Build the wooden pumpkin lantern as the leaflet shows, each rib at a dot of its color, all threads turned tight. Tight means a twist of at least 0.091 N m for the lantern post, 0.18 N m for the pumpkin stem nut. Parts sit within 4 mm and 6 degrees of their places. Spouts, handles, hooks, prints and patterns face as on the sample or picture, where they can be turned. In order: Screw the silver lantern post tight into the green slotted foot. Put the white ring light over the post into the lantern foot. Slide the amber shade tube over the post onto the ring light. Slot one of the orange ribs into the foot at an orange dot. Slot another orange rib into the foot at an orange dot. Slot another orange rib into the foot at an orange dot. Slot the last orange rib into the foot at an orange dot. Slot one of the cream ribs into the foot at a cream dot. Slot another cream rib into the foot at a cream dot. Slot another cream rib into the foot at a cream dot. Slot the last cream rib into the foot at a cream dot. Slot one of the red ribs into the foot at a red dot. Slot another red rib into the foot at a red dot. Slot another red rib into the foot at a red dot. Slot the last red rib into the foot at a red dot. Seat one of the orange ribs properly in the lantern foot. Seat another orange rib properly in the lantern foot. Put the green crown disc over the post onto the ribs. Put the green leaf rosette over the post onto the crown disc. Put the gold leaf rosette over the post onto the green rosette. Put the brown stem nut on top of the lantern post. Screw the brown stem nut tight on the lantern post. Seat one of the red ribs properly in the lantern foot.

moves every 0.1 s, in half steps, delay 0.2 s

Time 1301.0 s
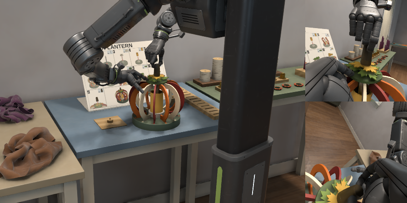C520 R505610643500600500451500413009t515524590i515554591m505538553r491536547l482535543e572531695 L493624630580560498481523404056t513507604i512412604m505464562r492467556l482467550e448571545

R501506498498474499500 Li497495496
R501506498498476499500
R501506498498482499500
Rt498523486
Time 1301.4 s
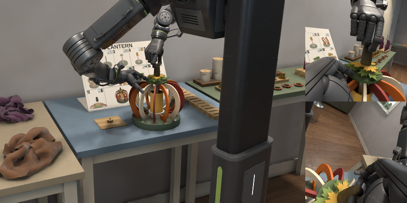C520 R505610643500600500463500407009t515524590i515554591m505538553r491536547l482535543e571533694 L493624630580560498481522404057t513507604i512412604m505464562r492467556l482467550e448571545

R501506498500494500500 Li497495497
hold
hold
R498508499500492500500 Li497495497
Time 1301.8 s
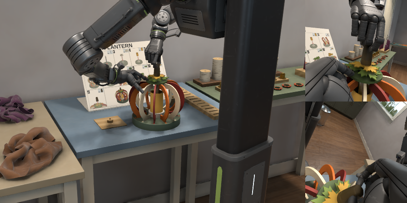C520 R505610643500600499470499405009t514525590i515554591m505538553r491536547l482535543e570534694 L493624631580560498481522404056t513507604i512412604m505464562r492467556l482467550e448571545

R498508499500486500500 Li497496497
R498508499500480500500 Li497496497
R498508499500478500500 Li497496497
R498508499500476500500 Li497496497
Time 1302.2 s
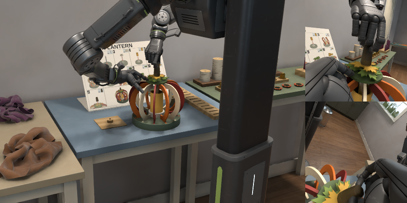C520 R505610643500600500473500404009t513525590i515555591m505538553r491536547l482535543e569535694 L493624630580560498481522404056t513507604i512412604m505464562r492467556l482467550e448571545

R498508499500476500500
R498508499500476500500
R499508498500476500500e477502493
R499508498501476498500e475500493
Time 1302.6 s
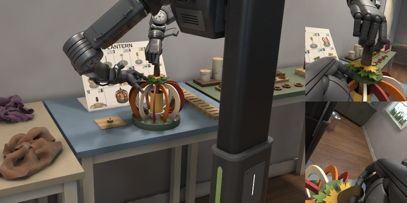C520 R505610643500600500485500401009t513525590i515555591m505538553r491536547l482535543e567536693 L493624631580560498481522404056t513507604i512412604m505464562r492467556l482467550e448571545

R498508499501476498500 Li497496497
Li497496497
R498508499500488500500 Li498497497
hold
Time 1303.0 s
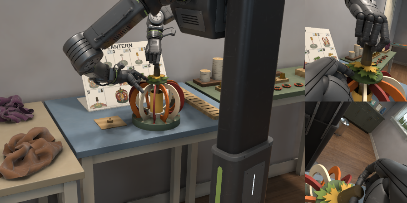C520 R505610643500600500497500400009t513525590i515555591m505538553r491536547l482535543e565536692 L493624631580560498481522404056t513507604i512412604m505464562r492467556l482467550e448571545

hold
Rt502523486
hold
hold
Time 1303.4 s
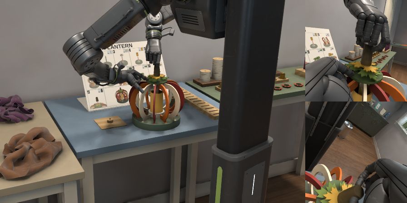C520 R505610643500600500502500400009t513525590i515555591m505538553r491536547l482535543e564536692 L493624631580560498481522404056t513507604i512413604m505464562r492467556l482467550e448571545

L500500500
L499496502
L499494504
L500494506
L500496508
L500496508
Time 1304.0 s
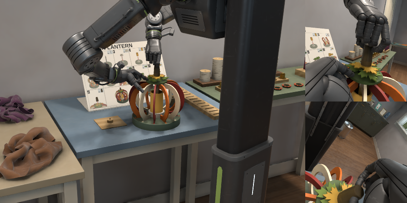C520 R505610643500600500502500400009t513525590i515555591m505538553r491536547l482535543e564536692 L493624631580560498481522404056t513507604i511414605m505464562r492467556l482467550e448571545

L500498506i500494497
Li501493497
Li502493497
Li502492497
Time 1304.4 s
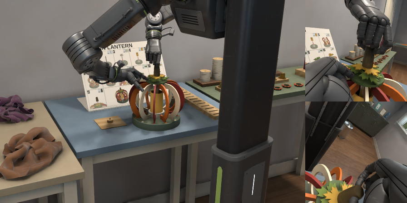C520 R505610643500600500502500400009t513525590i515555591m505538553r491536547l482535543e564536692 L492623632580560498481521404055t513507604i510415605m505464562r492467556l482467550e447571546

hold
Li503491496
Li503491496
hold
Rt503523487i504478485 Li504490496
R498506499500492500500 L500498500
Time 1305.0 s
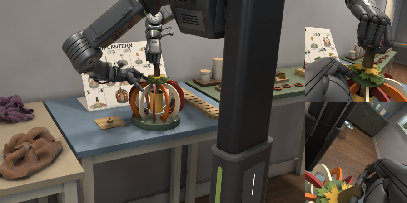C520 R505610643500600500502500400009t513525590i515555591m505538553r491536547l482535543e564536692 L492624632580560498481521404055t513507604i511415605m505464562r492467556l482467550e447571546

R500504500500484500500 L501496498i504490496
R501502498500476500500 L501494496i504490496
R501502498501472498500 L503492497
R501502498501472498500 Li504491496
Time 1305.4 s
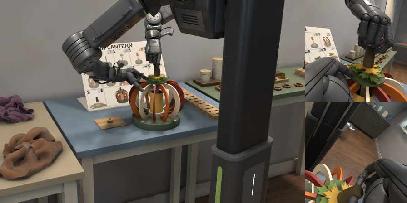C520 R505610643500600500506500400009t514525590i515555591m505538553r491536547l482535543e563536692 L492624632580560498481521404056t513507604i512414605m505464562r492467556l482467550e447570546

R502502499500470500500 Li504491496
R502502499500470500500
R502502499500470500500 Li502495497
R501502498500472500500 Li501497498
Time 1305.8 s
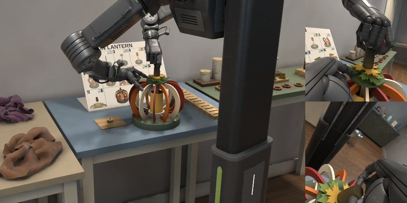C520 R505610643500600500521500402009t514525591i515554591m505538553r491536547l482535543e560536690 L492623632580560498481521404058t513507604i515409603m505464562r492467556l482467550e447570545

R502502499500472500500 Li498502501
Li497505502
Li498506502
R500502500500494500500 Li498507502
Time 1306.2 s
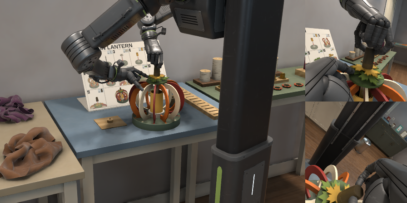C520 R505610643500600500536500407009t514525591i515554591m505538553r491536547l482535543e557537689 L492623632580560498481521404058t513507604i515409603m505464562r492467556l482467550e447570545

Re493498496
Li498505501
Li498502500
hold
